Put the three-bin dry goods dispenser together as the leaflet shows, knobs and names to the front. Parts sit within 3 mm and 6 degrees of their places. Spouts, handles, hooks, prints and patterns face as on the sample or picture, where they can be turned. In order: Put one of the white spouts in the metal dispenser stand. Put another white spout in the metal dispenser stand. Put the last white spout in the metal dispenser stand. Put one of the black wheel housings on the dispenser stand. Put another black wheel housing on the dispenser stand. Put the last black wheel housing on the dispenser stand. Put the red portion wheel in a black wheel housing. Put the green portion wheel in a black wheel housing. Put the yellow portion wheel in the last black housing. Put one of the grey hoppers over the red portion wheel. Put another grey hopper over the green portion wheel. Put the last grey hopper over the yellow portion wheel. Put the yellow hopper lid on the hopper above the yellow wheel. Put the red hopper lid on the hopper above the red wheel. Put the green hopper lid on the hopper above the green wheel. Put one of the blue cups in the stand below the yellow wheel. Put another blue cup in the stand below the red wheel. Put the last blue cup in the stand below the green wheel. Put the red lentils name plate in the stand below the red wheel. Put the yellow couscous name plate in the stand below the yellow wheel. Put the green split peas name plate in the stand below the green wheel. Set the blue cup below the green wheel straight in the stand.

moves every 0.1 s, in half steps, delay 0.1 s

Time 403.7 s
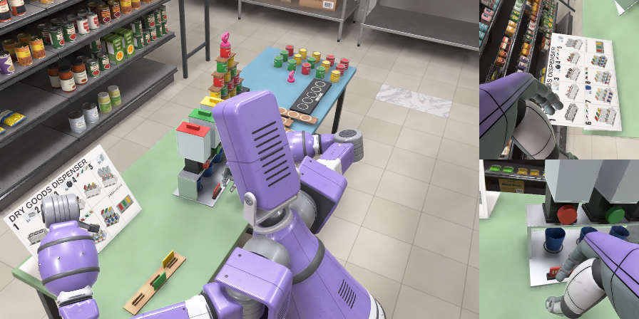C538 R500783570473592471446511584011t515529624i515568626m506544574r490540566e597718547 L389716446458591495513500401068t515495625i524412625m507412625r490460566e437708366

R519510606502554499500t500503500i501494500
R519510606501554497500t500504500i501493500
R517512607499554498500t500504500i501493500
R516512605500552500500t499504500i500493500
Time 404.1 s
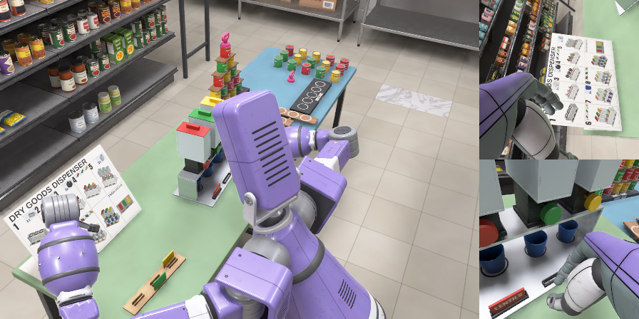C538 R504786597464592485489512599002t515534624i516559626m506544574r490540566e591716551 L389716446458591495513500401068t515495625i524412625m507412625r490460566e437708366

R517512603500552500500t499504500i500493500
R514512595500550500500t500504500i501494499
R510512581501544497500t500505500
R505512561501534497500t500505500
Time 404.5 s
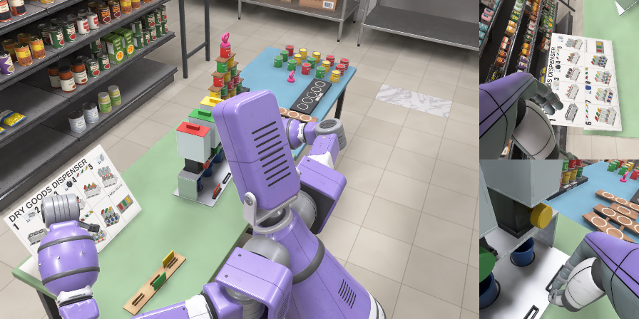C538 R507788619461592499526512596000t515539625i517552625m506544574r490540566e579713557 L389717446458591495513500401068t515495625i524412625m507412625r490460566e437708367

R501514539500524500500t500502500i500499500
R497518521500514500500t501505498i501494498m500500499r500500499
R495520508502508499500t501506498i501492498m500500497r500500498
R496512500t501505498r500500497
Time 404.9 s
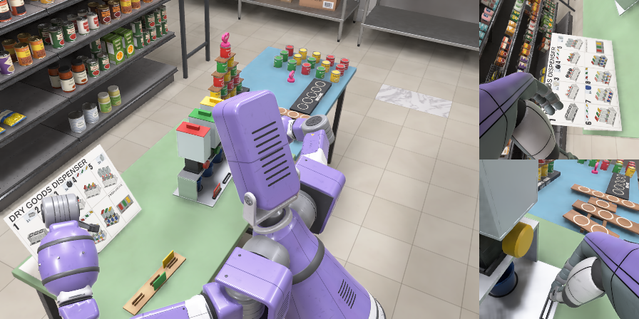C538 R507792625461592503537513592000t515540625i517551625m506544574r490540566e572713559 L389717446458591495513500401068t515495625i524412625m507412625r490460566e437708367

R497504499i500495499m500500497r500500497
Rm500500497r500500497
Rm500500497r500501498
Rt501505499i501498499
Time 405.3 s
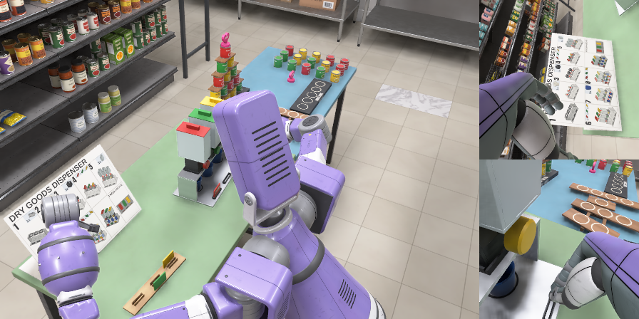C538 R507793625461592504538512592000t515539625i517550625m506544570r490540562e571714559 L389717446458591495513500401068t515495625i524412625m507412625r490460566e437708367

Rt500505499m500500501
Rt500504499i500499500r500500501
Rt500504499i499502500m500500503r500499503
Rt500503499m500500503r500499503
Rt500505499i501500500
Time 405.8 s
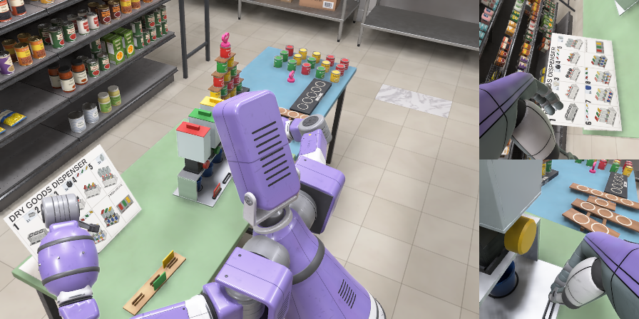C538 R507793625461592504538512592000t514538625i517550625m506544572r490540564e571714559 L389717446458591495513500401068t515495625i524412625m507412625r490460566e437708367

Rt500504499i500501500r500500501
Rm500500501r500500501
Rt501503499m500500501r500500501
Ri500502500m500500501r500500501
hold
Rt500503499i500501500
hold
hold
hold
hold
hold
hold
hold
hold
hold
hold
hold
hold
hold
hold
hold
hold
Ri500502500
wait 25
Rt500503499
hold
hold
hold
Rt500499500i500508502m500500502
Rt500485502i499523504m499502517
Rt499467502i500543502m499521541
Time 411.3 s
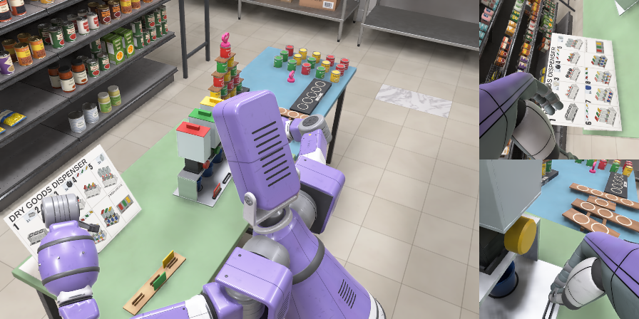C538 R507793625461592504538512592000t514538625i517552626m506544575r490540565e571714559 L389717446458591495513500401068t515495625i524412625m507412625r490460566e437708367

Rt501459500i505548498m500544546
Rt501465497i505532496m501554534r500500501
Rt501476495i505519495m501540512
Rt500488497i503511497m501521501
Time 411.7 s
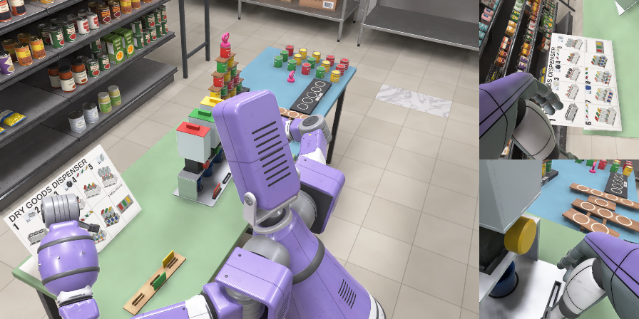C538 R507793625461592504538512592083t515495625i521597627m506590626r490540566e571714559 L389717446458591495513500401068t515495625i524412625m507412625r490460566e437708367

Rm500511499
Rt500502501i501503499m500502500
R500500496500496500500t500510502i501494501m500491501
R498498489499490498500t500511501i500489501m500488500
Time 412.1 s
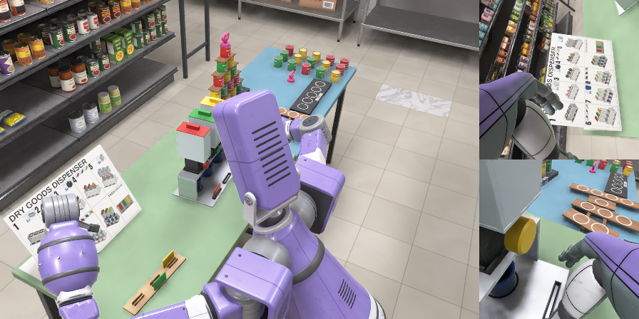C538 R507793624461592504537512592096t515490624i523603625m506601625r490540566e571714559 L389717446458591495513500401068t515495625i524412625m507412625r490460566e437708367

R496496479497482495500t500513501i500487500m500488500
R492494465497470492500i500489499m500489499
R491490451500458488500i500489500m500488500
R490488438499450487500t500503498i500487500m500488500
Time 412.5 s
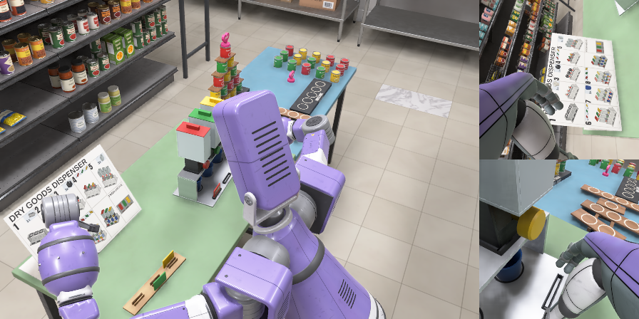C538 R506792618466594496521511597070t515503626i524589625m506587625r490540566e576714558 L389717446458591495513500401068t515495625i524412625m507412625r490460566e437708367

R487488430499444484500t500507499i500487500m500488500
R487488430502442485500t500510500i500488500m500489500
R485488427504440483500t500511500i500495500m500495500
R485490427505440485500t500511500i500496500m500496500
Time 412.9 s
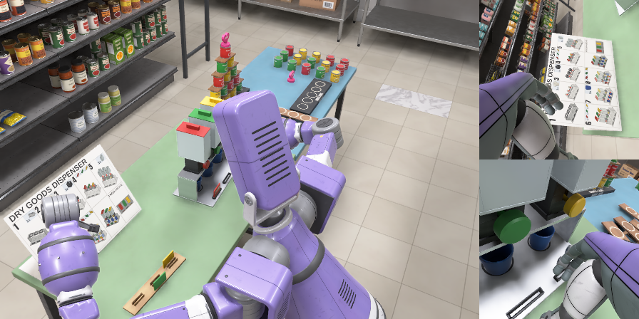C538 R504789603481597487481510598047t515511625i524574625m506573625r490540566e583714555 L389717446458591495513500401068t515495625i524412625m507412625r490460566e437708367

R487490426505440485500t500510500i500497500
R487488426508440486500t500501500m500497500r500500499
R486488424509440488500t501505499i500494499m500496499r500500497
R487490426510442489500t500503500i500499500m501500500r500499500
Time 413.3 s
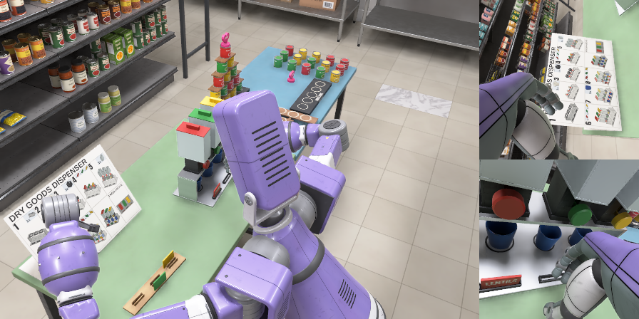C538 R502786586499599488440509579036t515520625i523570625m506570625r490540566e587714553 L389717446458591495513500401068t515495625i524412625m507412625r490460566e437708367

R487490426511444491500t500505500i500499500m500499500r500500501
R487488426514442492500t500501501i500502501m500502501
R487488426514442492500
R485488427513442494500i500501500
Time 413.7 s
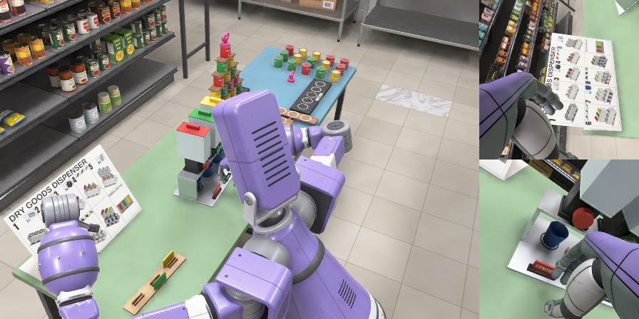C538 R499784570509600500412508547031t515523625i524569625m506569625r490540566e589714552 L389717446458591495513500401068t515495625i524412625m507412625r490460566e437708367

R484490428514442496500m500501500
R482488426515442498500
R482488429514444500500t500500499
R480488430515442502500
